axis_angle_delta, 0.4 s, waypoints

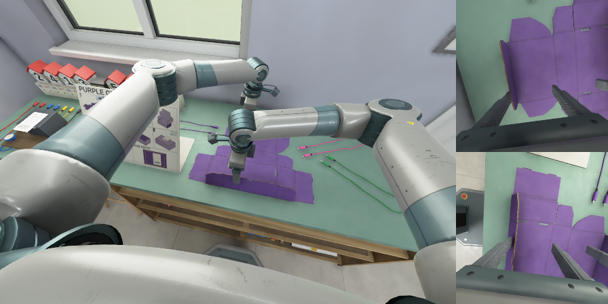R 473 40 865, 12 -1 -99, 99 -2 12, 106. L 704 35 860, -6 0 -100, -100 2 6, 107. Base. Head 11 54. Camera 129 15 1449, 57 12 -82, 20 -98 0

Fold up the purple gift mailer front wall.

right position: -3.6 -0.5 4.1; rotation: -0.01 0.49 -0.87 2.9; gripper: 9.4
left position: 2.1 -0.1 3.5; rotation: 0.04 -0.16 0.99 2.5; gripper: 10.6
base: 0.0 0.0 0.0
head: -0.1 0.0
